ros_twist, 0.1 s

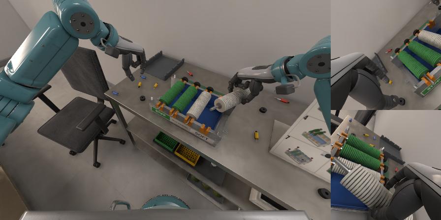R 466 -260 1034, 0 0 -100, 88 48 0, 28, tips 16 18 124, 15 75 125, 6 45 63. L 525 100 1084, 0 0 -100, -80 60 0, 19, tips 15 -23 124, 15 -70 126, 6 -43 75. Base. Head 0 52. Camera 143 0 1358, 62 0 -78, 0 -100 0

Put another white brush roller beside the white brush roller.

right_twist: {linear: {x: 0.001, y: 0.035, z: 0.016}, angular: {x: 0.00, y: 0.00, z: 0.31}}
right_gripper: {position: 0.013}
right_thumb: {thumb_x: 0.000, thumb_y: 0.000, thumb_z: 0.000}
right_index: {index_x: 0.000, index_y: 0.000, index_z: 0.000}
right_middle: {middle_x: 0.000, middle_y: 0.000, middle_z: 0.000}
left_twist: {linear: {x: 0.000, y: 0.000, z: 0.000}, angular: {x: 0.00, y: 0.00, z: 0.00}}
left_gripper: {position: 0.019}
left_thumb: {thumb_x: 0.000, thumb_y: 0.000, thumb_z: 0.000}
left_index: {index_x: 0.000, index_y: 0.000, index_z: 0.000}
left_middle: {middle_x: 0.000, middle_y: 0.000, middle_z: 0.000}
cmd_vel: {linear: {x: 0.000, y: 0.000}, angular: {z: 0.00}}
head: {pan: 0.00, tilt: 0.00}
